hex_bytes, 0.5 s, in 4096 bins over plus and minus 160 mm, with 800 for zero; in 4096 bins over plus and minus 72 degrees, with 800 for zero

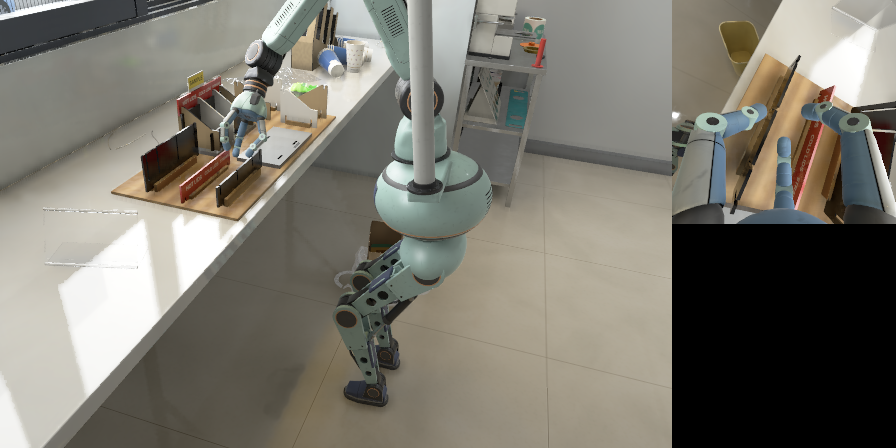R -221 574 1293, -21 77 -60, -95 -1 32, 46, tips 0 -31 147, 27 16 146, -27 16 146. Base. Camera 1544, 3 52 86, 100 -5 0

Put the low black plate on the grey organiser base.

7317E5914800800800BDC80083C8037CC7E97FE8347E87FE800800800
